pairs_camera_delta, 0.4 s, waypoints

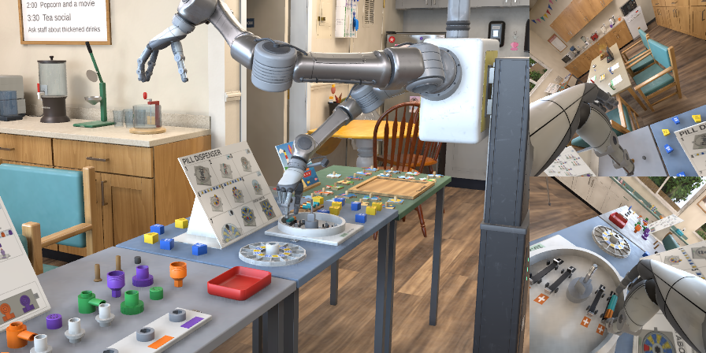R 89 120 2186, 0 98 19, -52 16 -84, 35, tips 13 14 134, 17 84 136, 7 48 68, -11 47 60. L -278 -279 1851, 0 98 19, 96 6 -28, 104, tips 9 10 133, 25 -112 135, 6 -113 135, -11 -113 131. Base. Camera 600, 0 -98 -20

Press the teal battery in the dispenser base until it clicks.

R: position x=+0 y=-5 z=+0 rotation rx=+0.0 ry=+0.0 rz=-0.1 grip=+1 thumb thumb_x=+0 thumb_y=+0 thumb_z=+0 index index_x=-1 index_y=+3 index_z=+0 middle middle_x=+0 middle_y=-1 middle_z=+11 ring ring_x=+0 ring_y=-3 ring_z=+10 | L: position x=+0 y=+0 z=+0 rotation rx=+0.0 ry=+0.0 rz=+0.1 | base forward=+0 left=+0 turn_left=+0.0
